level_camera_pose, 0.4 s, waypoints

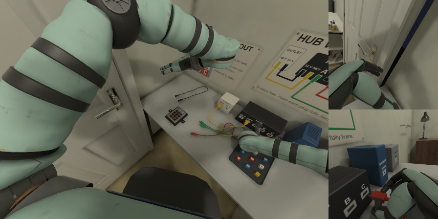R 536 565 221, 54 61 57, 75 -5 -66, 6, tips 16 24 92, 15 48 93, 5 37 53. L 31 259 436, -24 51 83, 89 -24 40, 81, tips 13 10 103, 18 -89 104, 3 -90 105. Base. Head 11 49. Camera 615, -1 80 60, 100 2 0
R634641305554561557575495434006t500500500i500500500m500500500 L508565359476551583589476540081t500500500i500500500m500500500 B500500500 E500500

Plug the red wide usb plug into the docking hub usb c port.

R635643305558562553571495430000t500515492i504483488
